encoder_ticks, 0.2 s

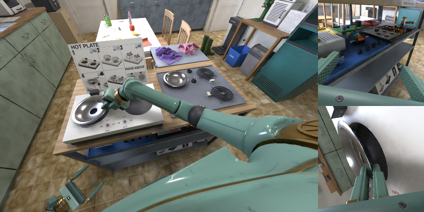R joints 49 9 -48 88 72 -68 -91, 545 90 904, 30 74 -61, -23 -56 -79, 8. L joints -9 26 0 67 151 -85 68, 322 258 685, 49 -86 -13, -87 -47 -16, 110. Torso joints 307. Base. Head -24 53. Camera 146 -30 1335, 55 -24 -80, -40 -92 0
2605,2148,1500,3046,2862,1269,1013,8,1945,2341,2048,2809,3762,1080,2818,110,307,0,0,2048,1779,2649

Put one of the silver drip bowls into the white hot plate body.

2596,2151,1499,3041,2859,1282,999,0,1945,2340,2048,2809,3763,1079,2818,110,307,0,0,2048,1779,2649
